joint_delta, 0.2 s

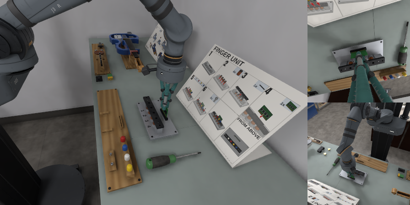R joints 28 -27 52 81 -14 55 -46, 639 -78 66, -1 0 -100, 51 -86 0, 5. Torso joints 820. Base. Camera 405 -547 493, 29 73 -62, 95 -30 8

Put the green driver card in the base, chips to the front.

R501500509499503489502495 B500500500
